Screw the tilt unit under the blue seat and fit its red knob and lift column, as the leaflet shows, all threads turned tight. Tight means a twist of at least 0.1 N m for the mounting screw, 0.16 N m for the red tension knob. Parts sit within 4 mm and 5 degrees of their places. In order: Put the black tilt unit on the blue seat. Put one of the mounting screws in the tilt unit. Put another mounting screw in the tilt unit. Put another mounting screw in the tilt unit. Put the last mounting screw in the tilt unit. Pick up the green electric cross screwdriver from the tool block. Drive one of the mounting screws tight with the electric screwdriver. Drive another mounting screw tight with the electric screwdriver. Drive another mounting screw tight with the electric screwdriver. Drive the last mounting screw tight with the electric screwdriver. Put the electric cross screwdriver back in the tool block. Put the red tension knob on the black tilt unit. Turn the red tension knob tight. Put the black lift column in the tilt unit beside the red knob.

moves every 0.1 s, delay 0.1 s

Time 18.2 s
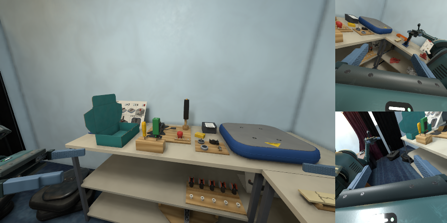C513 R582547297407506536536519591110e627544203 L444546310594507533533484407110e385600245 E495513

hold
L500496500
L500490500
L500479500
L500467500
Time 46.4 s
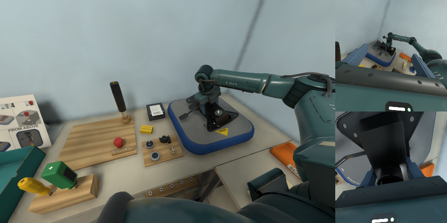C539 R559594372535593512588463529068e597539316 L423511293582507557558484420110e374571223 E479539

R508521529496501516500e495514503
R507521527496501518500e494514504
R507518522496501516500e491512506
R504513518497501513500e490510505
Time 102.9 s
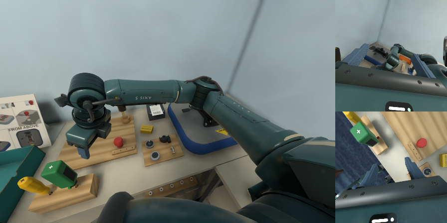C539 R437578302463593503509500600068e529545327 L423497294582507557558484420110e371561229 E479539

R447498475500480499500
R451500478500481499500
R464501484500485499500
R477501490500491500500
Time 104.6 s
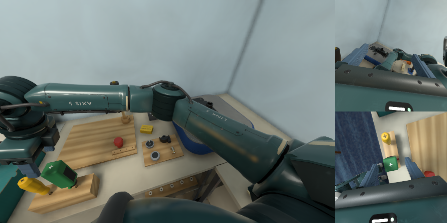C539 R411578290467594491473500596068e501542311 L423497293582507557557484420110e371561229 E479539

R499515497499500499500
R499522496
R499529497500500500500
R499533498
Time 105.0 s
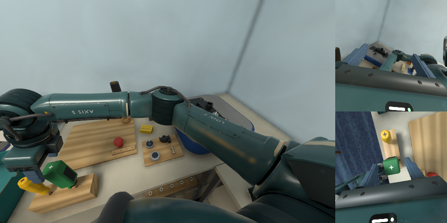C539 R410586288468594490473501596068e500545311 L423497293582507557557484420110e371561229 E479539

R500533499
R501530499
R501523500
R500515500
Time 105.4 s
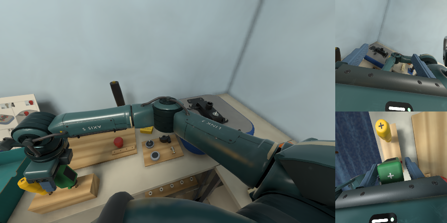C539 R410600288467594491473500596068e501552310 L423497293582507557557484420110e371561229 E479539

R500507500
R500502500
hold
R500500500500500500466
hold
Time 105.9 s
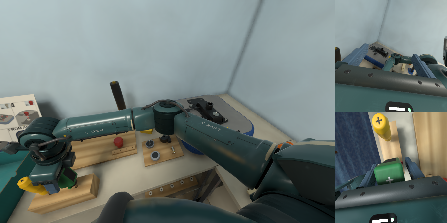C539 R410602288467594491473500596068e501554310 L423497293582507557557484420110e371561229 E479539

hold
hold
hold
hold
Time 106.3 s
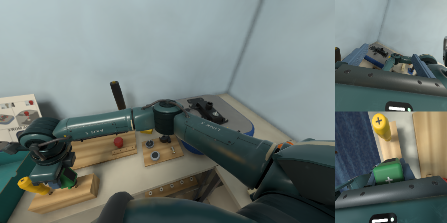C539 R410602288467594491473500596042e501554310 L423497293582507557557484420110e371561229 E479539

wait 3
R500493500
R500485501
R500472501
R500462500
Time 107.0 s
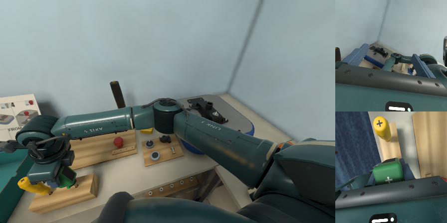C539 R410600288467594491473500596042e501553310 L423497293582507557557484420110e372561229 E479539

R500459500
R502461502500501500500
R517470511500507500500
R535480520500513500500
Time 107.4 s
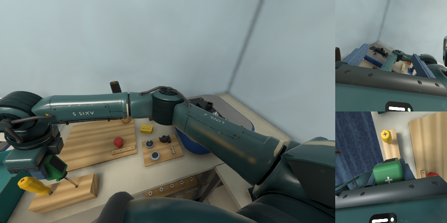C539 R410583288467594491474500597042e501544311 L423497293582507557557484420110e372561229 E479539

R544487525500515500500
R546491526500516500500
R546493526500517499500
R547494526500517499500
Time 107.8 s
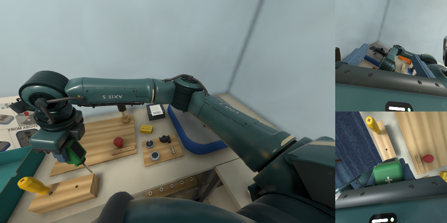C539 R427577298465594498495500600042e516541322 L423497293582507557557484420110e371561229 E479539

R547494526500517500500e544501517
R547495526500517500500e544504512
R547496527500516499500e546502510
R548496527500516499500
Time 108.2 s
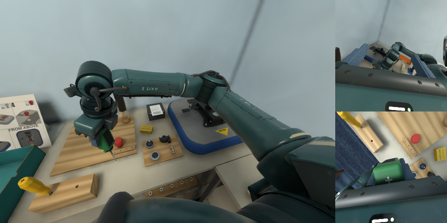C539 R448574309466594507521500598042e536542329 L423497293582507557557484420110e371561229 E479539

R548496526500517499500
R548496526500517499500
R547496526500517499500
R547496526500517500500
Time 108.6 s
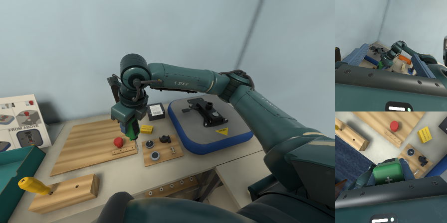C539 R468573321469594515544500590042e556541331 L423498293582507557557484420110e371561229 E479539

R548496526500517500500
R548496525500516499500
R547495525500516499500
R547495525500517500500
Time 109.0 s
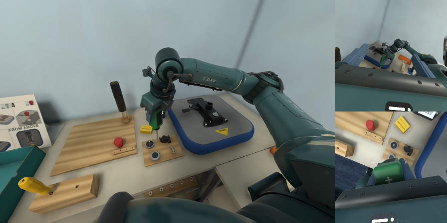C539 R489571332474594522565500576042e575542327 L423498293582507557557484420110e371561229 E479539

R547496525500517500500
R547497525500516499500
R547497525500516499500
R548499525500517499500
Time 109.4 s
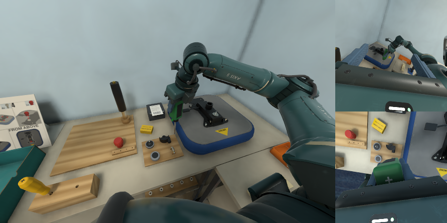C539 R510570343480594528582500557042e592542320 L423498293582507557557484420110e371561229 E479539

R548501525500517499500e529498480
R547502524500516500500e526497479
R547503524501516500500
R547504524501516499500
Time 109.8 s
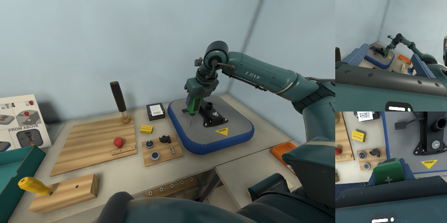C539 R531570354488594531594500535042e604541310 L423498293582507557557484420110e371561229 E479539

R545505523500516499500
R541506521500515500500
R531505516501511500500
R520502509500507499500
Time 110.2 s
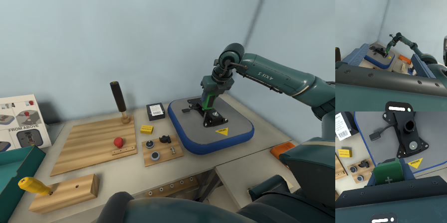C539 R551573364496594533599500512042e611542303 L423498293582507557557484420110e371561229 E479539

R509500504500504499500
hold
hold
hold
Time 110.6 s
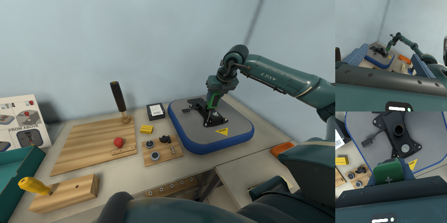C539 R556574367499594534600499504042e613542302 L423498293582507557557484420110e371561229 E479539

hold
hold
R499498499
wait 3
R500500500
R499503501
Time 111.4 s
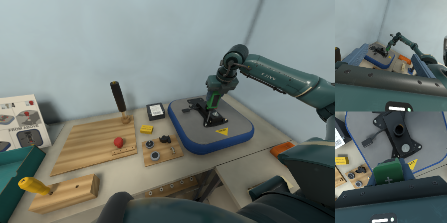C539 R556574367499594534600500505042e613542302 L423498293582507557557484420110e371561229 E479539

R499505502
R500505501
R500505500
R500505499
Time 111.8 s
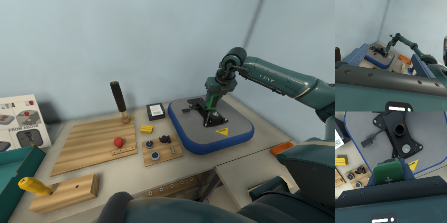C539 R556576367499594534600500505042e612543302 L423498293582507557557484420110e371561229 E479539

R500505499
R500505500
R500505500
R500505500
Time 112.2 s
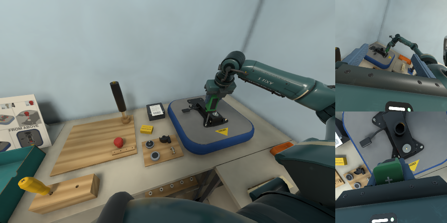C539 R556579367499594534600499505042e613543302 L423498293582507557557484420110e371561229 E479539

R500506499
R500507499
hold
hold
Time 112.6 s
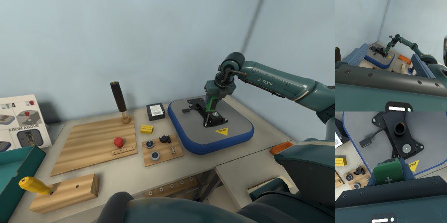C539 R556579367499594535600499505042e613543302 L423498293582507557557484420110e372561229 E479539

R500506500
hold
hold
hold
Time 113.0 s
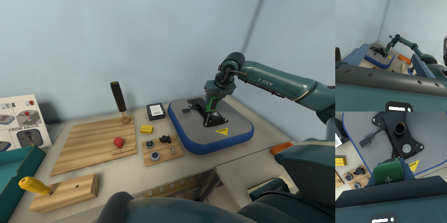C539 R556579367499594534600499505042e613543302 L423498293582507557557484420110e372561229 E479539

hold
hold
R500506500
hold
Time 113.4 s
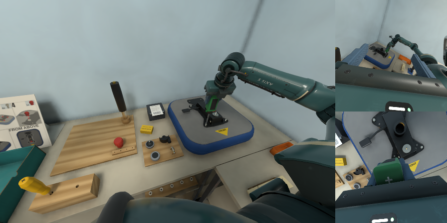C539 R556579367499594534600499505042e613543302 L423498293582507557557484420110e372561229 E479539

hold
hold
R500506500
hold
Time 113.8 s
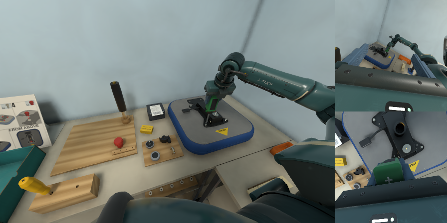C539 R556579368499594534600499505042e613543302 L423498293582507557557484420110e372561229 E479539

hold
hold
R500506499
hold
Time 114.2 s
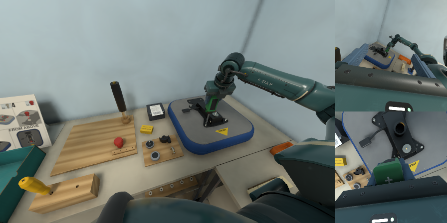C539 R556580368499594534600499505042e613543302 L423498293582507557557484420110e372561229 E479539

R500506500
R500506500
hold
hold
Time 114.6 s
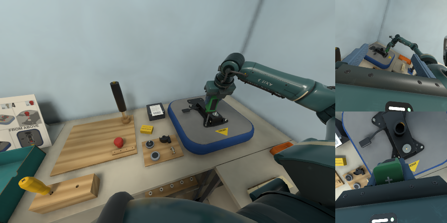C539 R556580367499594534600499505042e613544302 L423498293582507557557484420110e372561229 E479539

R500506500
hold
hold
R500506500
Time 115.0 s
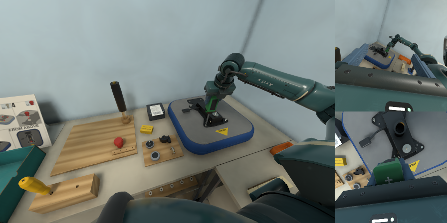C539 R556580368499594534600499505042e613544302 L423498293582507557557484420110e372561229 E479539

hold
hold
R500506499
hold
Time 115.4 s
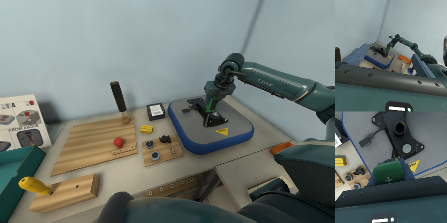C539 R556580368499594534600499505042e613544302 L423498293582507557557484420110e372561229 E479539

R500506500
hold
R500506500
hold
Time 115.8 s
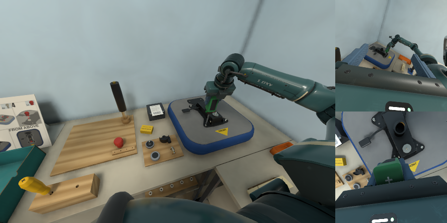C539 R556580367499594534600499505042e613544301 L423498293582507557557484420110e372561229 E479539

hold
R500506500
hold
hold
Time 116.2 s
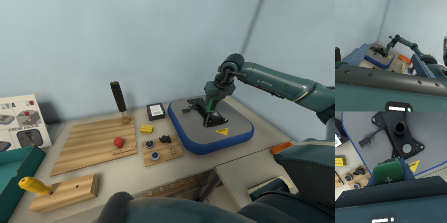C539 R556580368499594534600499505042e613544302 L423498293582507557557484420110e372561229 E479539

hold
hold
R500506499
hold
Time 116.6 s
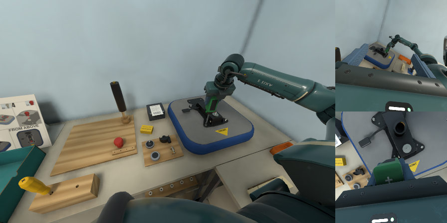C539 R556580368499594534600499505042e613544302 L423498293582507557557484420110e372561229 E479539

hold
hold
hold
R500506500
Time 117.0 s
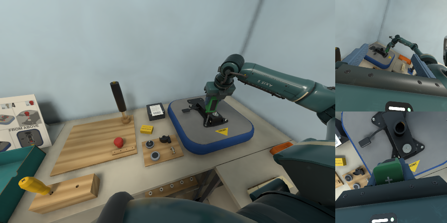C539 R556581367499594535600499505042e613544301 L423498293582507557557484420110e372561229 E479539

hold
hold
hold
hold
